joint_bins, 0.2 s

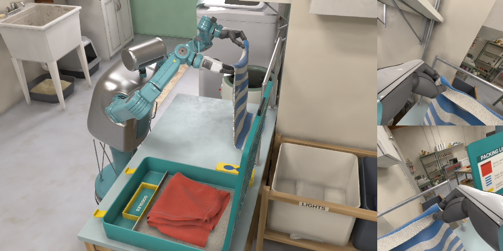R joints 150 37 -82 92 68 -75 124, 678 -128 1191, 61 64 -47, 74 -68 3, 0, tips 15 40 125, 21 50 126, 7 50 125. L joints 138 32 -63 92 55 -89 121, 678 127 1191, 65 -60 -46, -69 -72 -3, 0, tips 17 -45 122, 21 -55 126, 4 -51 124. Torso joints 69. Base. Camera 978 -1509 1893, -28 77 -57, 95 32 -4

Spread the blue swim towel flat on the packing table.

127 136 131 149 135 116 139 0 128 128 128 128 128 128 128 128 128 124 135 132 148 138 114 137 0 128 128 128 128 128 128 128 128 128 128 128 128 128
